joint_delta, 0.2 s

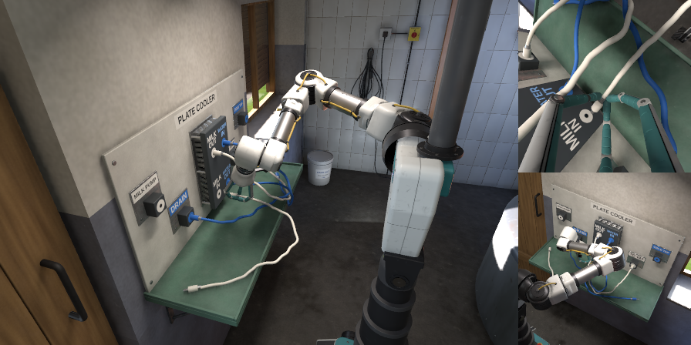R joints 104 32 -114 125 68 -92 -9, 560 -140 119, 36 -35 -87, -15 89 -42, 4, tips 0 -12 198, 3 5 199, -2 6 194. Torso joints 373. Base. Camera 99 709 782, 35 -79 -50, -92 -38 -4

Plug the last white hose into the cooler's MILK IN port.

R499505500499497505494556t500540480i454470465m535475476 B500500500
